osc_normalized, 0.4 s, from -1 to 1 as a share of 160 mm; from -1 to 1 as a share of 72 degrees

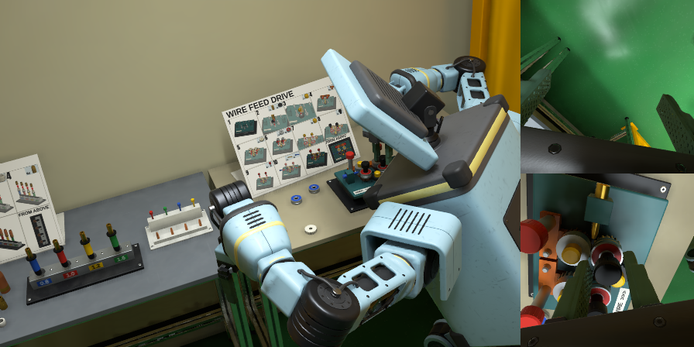R 368 -311 113, -2 1 -100, -97 25 2, 33. L 373 421 248, 0 0 -100, 0 100 0, 110. Base. Camera -249 1123 1118, 51 -67 -54, -84 -53 -14

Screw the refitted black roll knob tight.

[0.000, 0.000, 0.000, 0.009, -0.001, 0.402, 0.40, 0.000, 0.000, 0.000, 0.000, 0.000, 0.000, -1.00, 0.000, 0.000, 0.000]
